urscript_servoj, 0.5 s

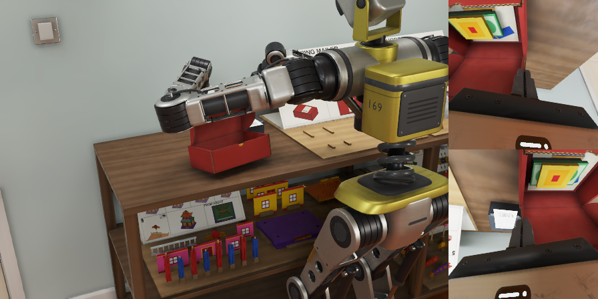R joints 63 -2 -60 81 36 -94 42, 519 82 175, 42 16 -89, -37 93 -1, 2. L joints 57 68 -56 112 66 -75 33, 488 312 176, 45 -5 -89, 14 99 1, 2. Torso joints 393. Base. Camera -946 897 718, 83 -40 -38, -45 -89 -4
servoj([1.0953, -0.0287, -1.0435, 1.4218, 0.6317, -1.6360, 0.7302]) # right
rq_move(250) # right
servoj([1.0016, 1.1845, -0.9779, 1.9512, 1.1441, -1.3072, 0.5721]) # left
rq_move(250) # left
set_torso([0.393])
set_base([0.000, 0.000, 0.0000])

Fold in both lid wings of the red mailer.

servoj([0.9842, -0.1105, -1.2377, 1.5009, 0.1933, -1.6376, 1.2578]) # right
rq_move(255) # right
servoj([0.8085, 1.2068, -1.0341, 2.1917, 0.5547, -1.2562, 1.2760]) # left
rq_move(255) # left
set_base([0.000, 0.000, 0.0001])
